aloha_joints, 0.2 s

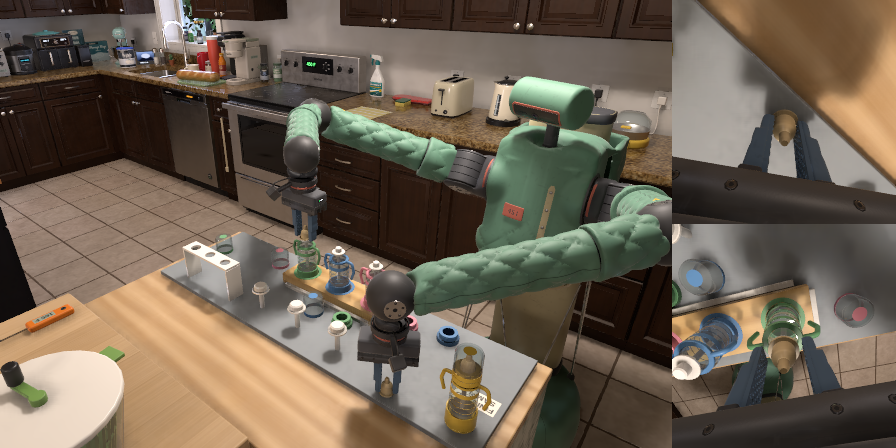R joints 127 57 -114 103 110 -92 43, 742 -370 156, 0 0 -100, -1 -100 0, 38. L joints 111 16 -116 71 -64 78 -103, 935 12 29, 0 0 -100, 49 -87 0, 22. Torso joints 484. Base. Camera 1521 376 721, -69 -57 -45, -63 78 -1
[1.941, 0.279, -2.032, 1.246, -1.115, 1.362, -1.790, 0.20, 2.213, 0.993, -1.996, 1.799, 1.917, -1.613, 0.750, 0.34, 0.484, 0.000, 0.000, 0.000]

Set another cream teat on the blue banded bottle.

[1.941, 0.279, -2.032, 1.247, -1.115, 1.362, -1.790, 0.15, 2.213, 0.993, -1.995, 1.801, 1.917, -1.613, 0.751, 0.34, 0.484, 0.000, 0.000, 0.000]
